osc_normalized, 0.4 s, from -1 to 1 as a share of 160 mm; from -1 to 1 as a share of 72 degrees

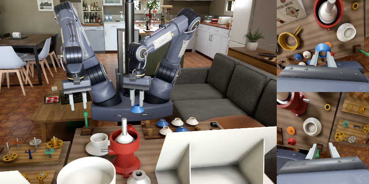R 362 -260 203, 0 0 -100, 27 -96 0, 40. L 385 -9 215, -1 0 -100, -39 -92 0, 26. Base. Camera 1280 -121 614, -93 12 -36, 13 99 0

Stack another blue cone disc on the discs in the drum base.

[0.000, 0.000, 0.000, 0.000, 0.000, 0.000, 0.26, 0.464, -0.227, 0.283, 0.000, 0.000, 0.000, 0.57, 0.000, 0.000, 0.000]
